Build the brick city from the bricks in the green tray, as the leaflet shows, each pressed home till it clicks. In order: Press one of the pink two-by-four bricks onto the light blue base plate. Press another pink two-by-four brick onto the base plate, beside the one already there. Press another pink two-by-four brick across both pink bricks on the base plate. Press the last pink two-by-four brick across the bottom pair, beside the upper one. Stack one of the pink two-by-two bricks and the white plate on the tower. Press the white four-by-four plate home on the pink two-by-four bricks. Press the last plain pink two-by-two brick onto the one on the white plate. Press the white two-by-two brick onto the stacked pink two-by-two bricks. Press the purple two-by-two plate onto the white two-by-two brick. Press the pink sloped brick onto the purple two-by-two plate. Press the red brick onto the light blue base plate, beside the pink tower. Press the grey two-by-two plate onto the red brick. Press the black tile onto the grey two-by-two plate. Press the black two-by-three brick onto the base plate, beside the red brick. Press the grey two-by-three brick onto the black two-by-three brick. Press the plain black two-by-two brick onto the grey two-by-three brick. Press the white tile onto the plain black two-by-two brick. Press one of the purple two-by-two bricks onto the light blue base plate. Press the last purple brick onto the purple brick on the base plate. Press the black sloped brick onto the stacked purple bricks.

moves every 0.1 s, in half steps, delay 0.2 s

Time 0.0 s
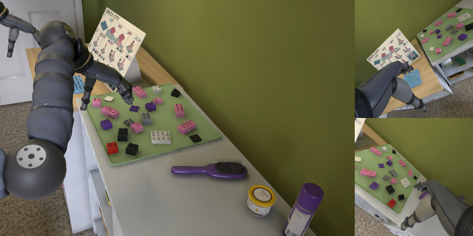C534 R462612428500600500586500552096t515488623i521606624m504606625r487607622l472604602e451592339 L379616509500600500414500448096t515512623i521394624m504394625r487393622l472396602e293614496

hold
B503500496
B512500486
B523499471
R509504501 L511504500 B534499457
R512506498 L513504500 B543498446
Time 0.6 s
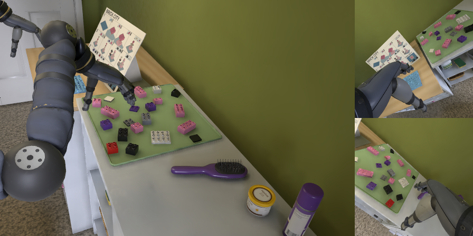C534 R468612424501600500588499548096t515488623i521606624m504606625r487607622l472604602e454591336 L388616509501600500412500452096t515512623i521394624m504394625r487393622l472396602e303614500

B551497437
B556496430
L503498497 B559496428
B559496428
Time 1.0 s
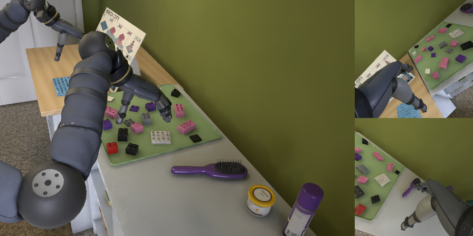C534 R496612406500600500595500531096t515488623i521606624m504606625r487607622l472604602e465591322 L434616504500600500405500469096t515512623i521394624m504394625r487393622l472396602e347614511

B556496431
B551497436
B544497446
B536498457
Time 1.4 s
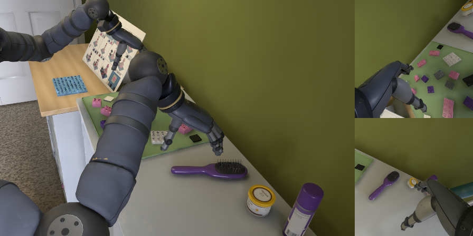C534 R523613380500600500599500510096t515488623i521606624m504606625r487607622l472604602e475592304 L483616489499600500401499490096t515512623i521394624m504394625r487393622l472396602e399614514

L494498502 B525499470
B513499485
R494496507 L491498505 B504499497
L489496504 B500499510
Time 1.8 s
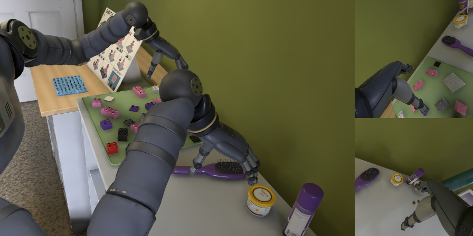C534 R534613366499600500600501501096t515488623i521606624m504606625r487607622l472604602e478592296 L504617478499600500400499499096t515512623i521394624m504394625r487393622l472396602e421614512

B499499522
R501500502 B500499534
B500499544
L499500503 B500499554
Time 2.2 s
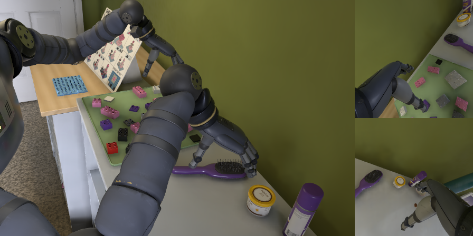C534 R534612375500600500600500507096t515488623i521606624m504606625r487607622l472604602e484591301 L497616485500600500400500493096t515512623i521394624m504394625r487393622l472396602e415614514

R497498503 B500499563
B500499569
L498500501 B500499574
B500499577
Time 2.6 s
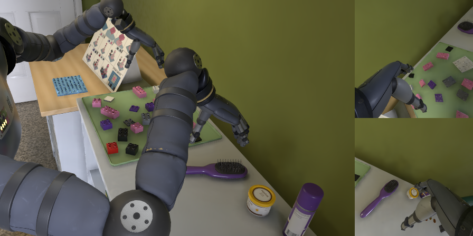C534 R533612403500600500597500525096t515488623i521606624m504606625r487607622l472604602e497591321 L476616504500600500403500475096t515512623i521394624m504394625r487393622l472396602e390614517

R500500500 B500499578
B501499577
B501499575
L500500500 B501499571
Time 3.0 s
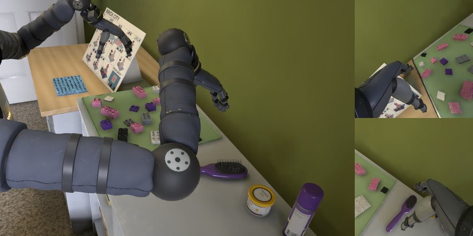C534 R525612433500600500590500544096t515488623i521606624m504606625r487607622l472604602e506591342 L449616521500600500410500456096t515512623i521394624m504394625r487393622l472396602e366614516

B500499564
B500499556
L501498497 B501499547
R501500497 B501499537
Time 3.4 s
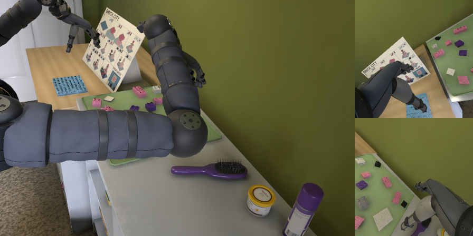C534 R510612463500600500578500563096t515488623i521606624m504606625r487607622l472604602e512591374 L416616532500600500422500437096t515512623i521394624m504394625r487393622l472396602e333614507

B501499526
R503500497 L504500499 B501499513
hold
R503500497
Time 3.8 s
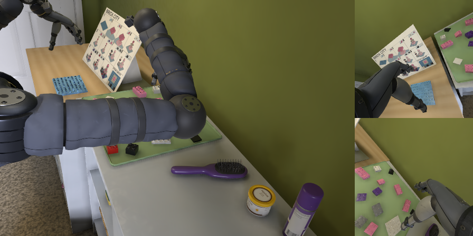C534 R504612473500600500572500569096t515488623i521606624m504606625r487607622l472604602e512591383 L405616534500600500428500431096t515512623i521394624m504394625r487393622l472396602e324614503

L502500499
hold
hold
hold
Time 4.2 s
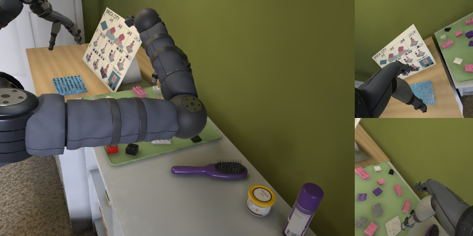C534 R504612473500600500572500569096t515488623i521606624m504606625r487607622l472604602e513591384 L405616534500600500428500431096t515512623i521394624m504394625r487393622l472396602e324614502

hold
B500500500
Lr500502500
Li501500500m501500500r500520501l501508504
Li502500500r501552487l503537506
Lm502500500r502563458l507561486
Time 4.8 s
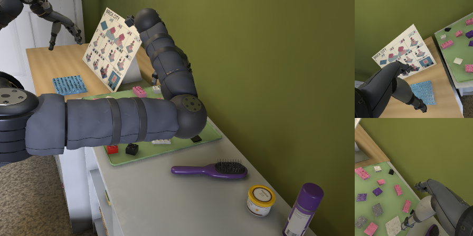C534 R504612473500600500572500569096t515488623i521606624m504606625r487607622l472604602e513591384 L405616534500600500428500431096t515512623i521394624m504394625r487393622l472396602e324614503

Li502500500r502543447l507555457
Lr502516459l505528453
Lr501502485
Lr500500498l500499493
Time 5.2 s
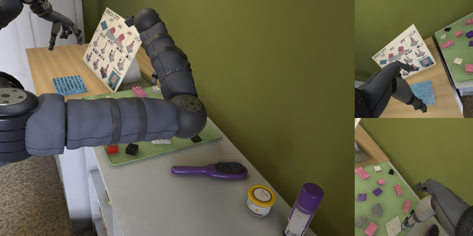C534 R504612473500600500572500569096t515488623i521606624m504606625r487607622l472604602e513591384 L405616534500600500428500431096t515512623i523395624m506394625r489460576l480461578e324614503

L504500499t500496501i500507501m500504500r500500497l500499497
R500500496 L521502492500504500500t500488501i500515501m500512500r500499497
R502500489500502500500 L544508486500508500500t500489501i500514501m500512500
R507500478 L568512477500510500500t500487500i500511500m500512500
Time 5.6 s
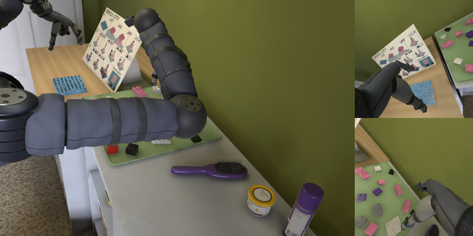C534 R504612473500600500572500569096t515488623i521606624m504606625r487607622l472604602e513591384 L405616534500600500428500431096t515512623i524396625m506395625r490460569l479461562e324614503

R511500471500504500500 L587516470500514500500t500488500i500511500m500512500
R511500460500506500500 L598518466500516500500t500487500i500511500m500512500
R511500449500506500500 L602518465500516500500t500488500i500509500m500512500
R514500439500508500500 L602518465501516497500t500495500m500505500
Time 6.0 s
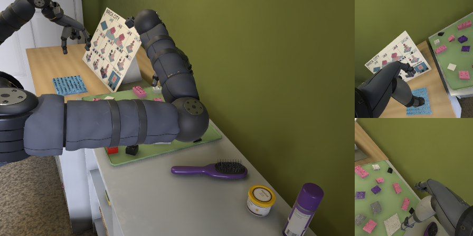C534 R505612468500600500574500567096t515488623i521606624m504606625r487607622l472604602e515592378 L421619528499600500422499438065t515494624i524416626m506412625r490460566l479461560e340618507

R516500432500510500500 L602518465501516497500t500497500m500505500
R517500425498510501500 L602518465502516499500t500499500i500502500m500502500
R519500418498510501500 L603518467500516500500t501487499i499508499m500507499r500500498l500500498
R521500411501512502500 L603518467499516498500t500497500i500502500m500502500r500500499l500501500
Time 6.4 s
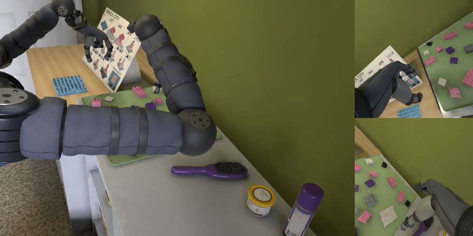C534 R508612456501600501578499563096t515488623i521606624m504606625r487607622l472604602e517592369 L441623522500600500415499447050t515486624i524422626m506420625r490460566l479461560e355621507

R523500406501512502500 L600520465501516497500t499500500i500498500m501500500
R524500402498512501500 L600520465501516497500t499505500m500497500r500500501
R523498400498514501500 L600518465499518498500m500498500
R525500399498514501500 L600518465499518498500
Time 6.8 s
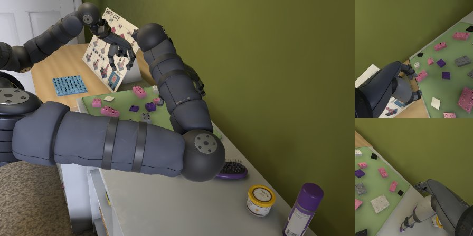C534 R512613437500600501583500556096t515488623i521606624m504606625r487607622l472604602e518592351 L463627514499600500410499457041t515481624i523425625m506424625r490460565l478461559e374622505

R527500399498514501500 L601518467502516499500
R524500397500514500500 L603520467502516499500
R522500398500512500500 L603520467499516498500
R524500402500512500500 L599524468499516498500
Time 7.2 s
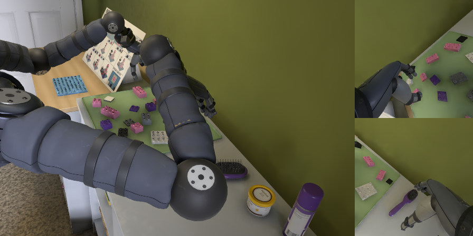C534 R518612415500600500588500547096t515488623i521606624m504606625r487607622l472604602e514590329 L485631507499600500405499469046t515484624i524423626m506422625r490460566l478462560e392620500

R523500406498512501500 L595530469501514497500
R521500411498512501500 L586540473501512497500
R520498416500512500500 L571546478501512497500
R519498423500512500500 L544548486
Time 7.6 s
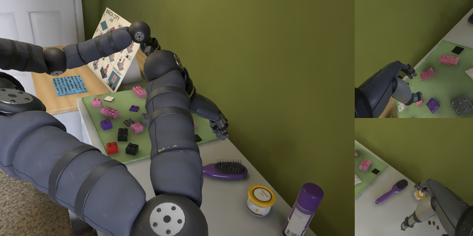C534 R523613394500600500592500539096t515488623i521606624m504606625r487607622l472604602e503583305 L507637499499600500402499481046t515484624i524423626m506422625r490460566l478462560e409615491

R515500431500510500500 L519542495499502496500
R514500439500508500500 L504528500
R512498446500506500500 L499510503499500498500
R509498456500506500500
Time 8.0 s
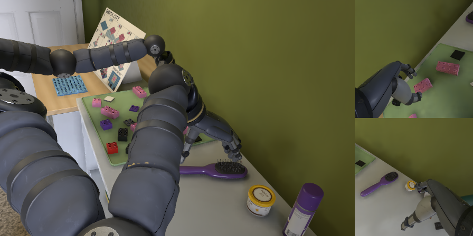C534 R527613377500600500595500531096t515488623i521606624m504606625r487607622l472604602e488575290 L518646495499600500401499487046t515484624i524423626m506422625r490460566l478462560e416614484

R508500465500506500500
R506500476
R504500488
R500500496
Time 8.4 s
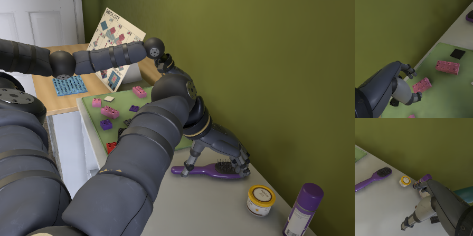C534 R529613366500600501596500526096t515488623i521606624m504606625r487607622l472604602e477570283 L518647495500600500401500487046t515484624i524423626m506422625r490460566l478462560e416615484

R499500498
L500500500
hold
L500502500t500503500i500497500m500497500
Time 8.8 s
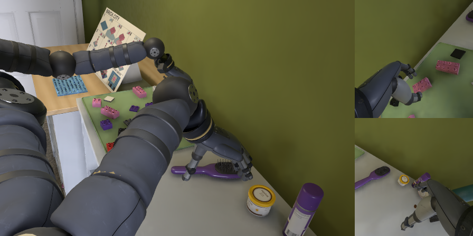C534 R529613365500600500596500526096t515488623i521606624m504606625r487607622l472604602e476569283 L518647496500600500401500487046t515484624i524423626m506422625r490460566l478462560e416615484

L501514502
L501528502
L500534500
L500534500
L500530500
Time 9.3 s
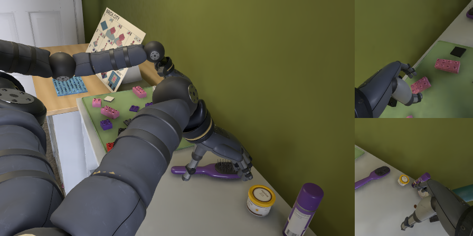C534 R529613365500600500596500526096t515488623i521606624m504606625r487607622l472604602e476569283 L518651496500600500401500487052t515486624i524420625m506420625r490460566l478462560e416616484

L498524501
L498518501
L500514500
L500510500
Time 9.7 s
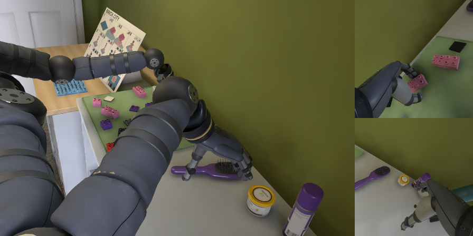C534 R529613365500600500596500526096t515488623i521606624m504606625r487607622l472604602e476569283 L518658496500600500401500487052t515486624i524420625m506420625r490460566l478462560e415618482

L500510500
hold
hold
L498496501501500502500t501500501
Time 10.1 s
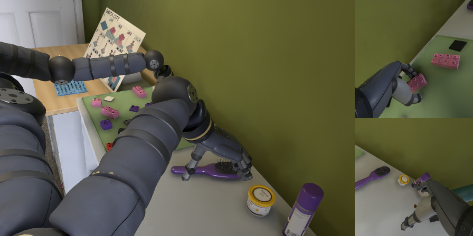C534 R529612365500600501596500526096t515488623i521606624m504606625r487607622l472604602e476569283 L518658496500600500401500487052t514487624i523420625m506420625r490460566l478462560e416619482

L497486499t501495500i500504500m500504500
L500484500t500494500m500505500
Lt500495500i500505500
Lt500496500i500505500m500505500
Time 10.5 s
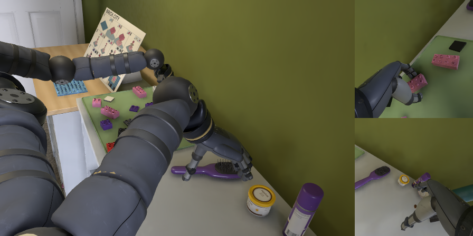C534 R529613365500600500596500526096t515488623i521606624m504606625r487607622l472604602e476569283 L518657496500600500401500487048t515485624i524422625m506421625r490460566l478462560e415618482

Lt500496500i500505500m500505500
Li500505500
Lt500496500i500505500m500505500
Lt500496500i500505500m500504500
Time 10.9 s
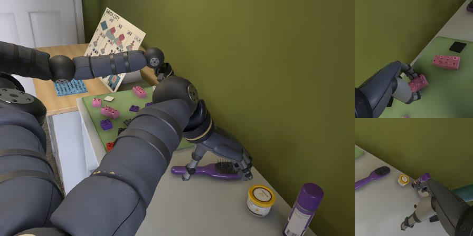C534 R529613365500600500596500526096t515488623i521606624m504606625r487607622l472604602e476569283 L518656496500600500401500487036t515479624i523428625m506428625r490460566l478462560e416618482

Lt500496500i500505500m500504500
Lt500499500i500505500m500505500
Lt500494499i500504499m500503499
Lt502477493i499510496m500509496r500500498l501499498
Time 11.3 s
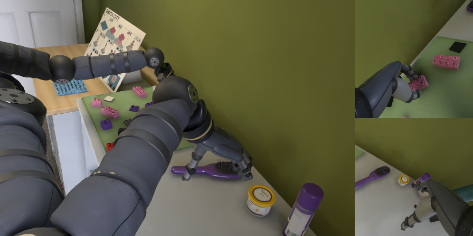C534 R529613365500600500596500526096t515488623i521606624m504606625r487607622l472604602e476569283 L518656496500600500401500487029t515477625i524433626m506432625r490460566l478462560e416618482

Lt504462485i498517494m499515493r500500497
Lt505459482i497519493m499518492l501499497
Li497521493m499519492r500500497l501500497
Lr500500497
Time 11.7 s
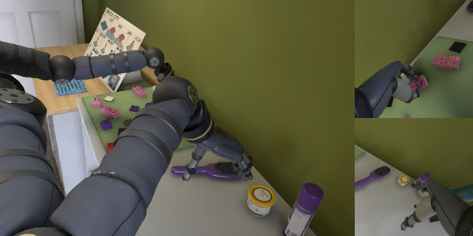C534 R529613365500600500596500526096t515488623i521606624m504606625r487607622l472604602e476569283 L518656496500600500401500487026t515474624i524434625m506433625r490460564l479461558e416618482

Lr500500497l500500498
Li497522492r500500497l500500498
hold
L498496501r500499497l500499498
L494480502
